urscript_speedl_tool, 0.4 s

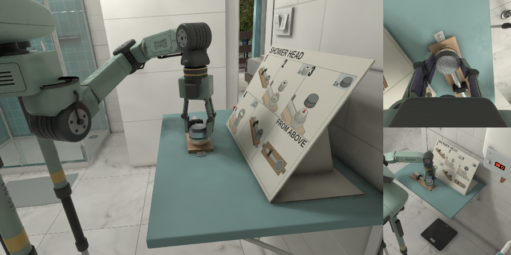R 4 263 637, 0 100 0, -95 0 32, 56. Camera 327, -2 38 92, 100 6 0

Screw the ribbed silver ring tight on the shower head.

speedl(in_tool([0.000, 0.000, 0.003, 0.00, 0.00, 2.08]), a=5)
rq_move(155)
